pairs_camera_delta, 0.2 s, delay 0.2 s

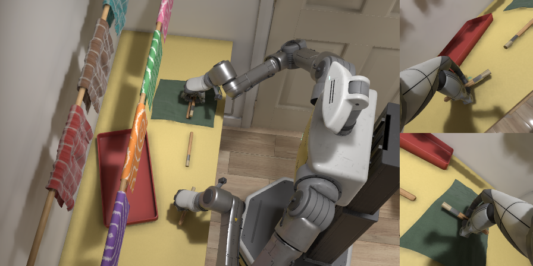R -22 -130 1945, 0 47 88, -99 -15 7, 1, tips 18 39 122, 19 65 123, 7 48 69, -11 46 62. L -44 265 1733, 0 47 88, 95 29 -15, 1, tips 18 -40 123, 19 -65 123, 7 -48 70, -11 -46 61. Base. Camera 2441, 0 -47 -88

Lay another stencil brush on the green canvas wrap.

R: position x=+2 y=+1 z=+2 rotation rx=+0.0 ry=+0.1 rz=+0.0 grip=-1 thumb thumb_x=+0 thumb_y=+5 thumb_z=-1 index index_x=+1 index_y=-4 index_z=-2 middle middle_x=+0 middle_y=+0 middle_z=+0 ring ring_x=+0 ring_y=+0 ring_z=+0 | L: position x=+0 y=+0 z=+0 grip=-1 thumb thumb_x=-2 thumb_y=-5 thumb_z=-2 index index_x=+1 index_y=+4 index_z=-1 middle middle_x=+0 middle_y=+0 middle_z=+0 ring ring_x=+0 ring_y=+0 ring_z=+0
